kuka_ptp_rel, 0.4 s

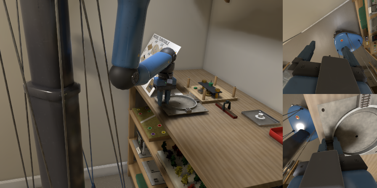R joints 8 -19 117 0 -98 -49, 310 -250 893, -1 0 -100, 65 -76 -1, 25. L joints 38 -3 116 0 -114 -38, 338 416 974, 0 0 -100, 0 -100 0, 94. Torso joints 802. Base. Camera -678 -551 1367, 85 36 -39, 40 -92 4

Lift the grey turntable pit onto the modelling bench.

R: PTP_REL {A1 0.08, A2 0.07, A3 -2.71, A4 0.06, A5 2.70, A6 -0.08}
R: GRIP(41.7)
L: PTP_REL {A1 -0.09, A2 0.00, A3 0.02, A4 -0.03, A5 -0.02, A6 0.08}
